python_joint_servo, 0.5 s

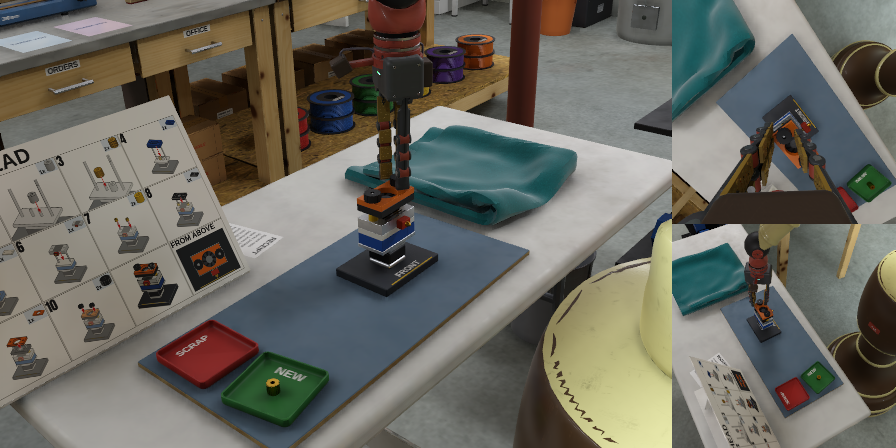R joints 33 27 29 84 1 40 99, 549 -328 165, 1 1 -100, -73 68 0, 33. Torso joints 247. Camera 4 551 631, 53 -70 -47, -81 -58 -6
arm.servo_j([0.570, 0.464, 0.500, 1.467, 0.019, 0.705, 1.732])
arm.gripper.move(0.033)
torso.move(0.247)

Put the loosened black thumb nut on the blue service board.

arm.servo_j([0.570, 0.464, 0.500, 1.467, 0.018, 0.705, 1.731])
arm.gripper.move(0.019)
